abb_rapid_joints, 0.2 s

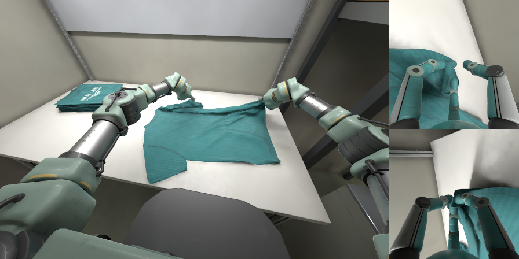R joints 82 30 -78 62 -147 65 54, 801 -259 97, 73 -2 -68, -57 53 -63, 1, tips 0 -10 143, 7 3 142, -8 3 142. L joints 86 19 -92 45 -128 50 25, 834 196 70, 73 -5 -69, 69 2 73, 41, tips 0 28 146, 25 -14 147, -25 -14 146. Torso joints 260. Base. Camera 108 15 499, 70 14 -70, 19 -98 0
T_ROB_R: MoveAbsJ [82.3,29.7,-77.9,62.1,-146.7,65.0,54.3], vmax, fine, tool0;
T_ROB_R: g_MoveTo 1.4;
T_ROB_R: Set_thumb [0.0,-9.9,143.0];
T_ROB_R: Set_index [7.5,2.6,141.9];
T_ROB_R: Set_middle [-7.6,3.3,141.7];
T_ROB_L: MoveAbsJ [86.0,18.5,-91.6,44.9,-128.2,50.4,25.0], vmax, fine, tool0;
T_ROB_L: g_MoveTo 40.6;
T_ROB_L: Set_thumb [0.0,28.2,146.5];
T_ROB_L: Set_index [24.6,-14.1,146.6];
T_ROB_L: Set_middle [-24.5,-14.1,146.4];
Set_torso [260.2];
Set_base [0.0,0.0,0.0];

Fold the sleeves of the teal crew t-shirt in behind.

T_ROB_R: g_MoveTo 22.2;
T_ROB_R: Set_thumb [0.0,11.8,128.7];
T_ROB_R: Set_index [-20.4,-12.2,117.9];
T_ROB_R: Set_middle [18.8,-10.4,119.5];
T_ROB_L: MoveAbsJ [85.1,17.8,-90.9,42.5,-126.4,48.5,21.4], vmax, fine, tool0;
T_ROB_L: Set_index [24.9,-14.5,146.7];
T_ROB_L: Set_middle [-24.5,-14.0,146.4];
Set_base [-0.1,0.1,0.0];
